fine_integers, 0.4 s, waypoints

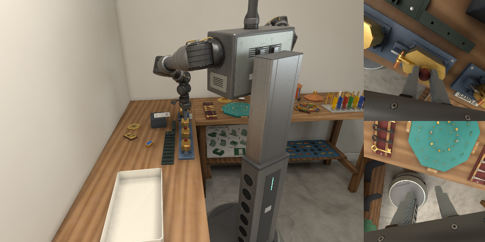R 440 -341 283, 0 0 -100, -1 -100 0, 40. L 529 79 84, 0 0 -100, 98 -21 0, 21. Base. Camera -741 802 762, 79 -43 -43, -50 -87 -4
44016,-34094,28325,31412,-117,33,3979,52852,7884,8378,24449,19690,69,2066,0,0,0

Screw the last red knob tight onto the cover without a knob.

44037,-34097,28322,31413,-117,27,3979,52831,7878,8355,30810,6035,81,1701,-1,0,-4
